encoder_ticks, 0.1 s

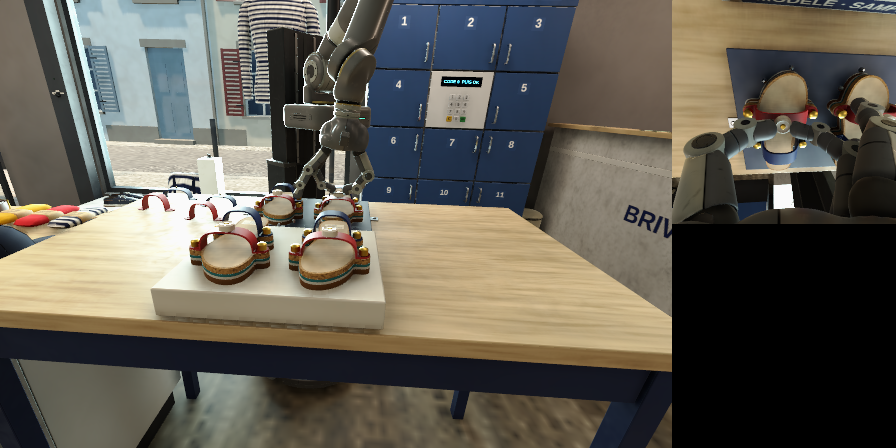R joints 2 42 -41 118 29 42 60, 422 -288 85, -6 -4 -100, -76 -64 7, 15, tips 0 -21 158, 30 95 176, 0 17 161, -30 108 170. Torso joints 853. Base. Camera 932 -823 284, -65 67 -36, 71 70 3
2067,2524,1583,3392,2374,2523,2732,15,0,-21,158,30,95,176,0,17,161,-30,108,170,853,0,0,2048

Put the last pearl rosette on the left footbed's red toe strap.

2069,2524,1586,3393,2378,2518,2731,0,0,-15,155,30,95,176,0,7,156,-30,108,170,853,0,0,2048
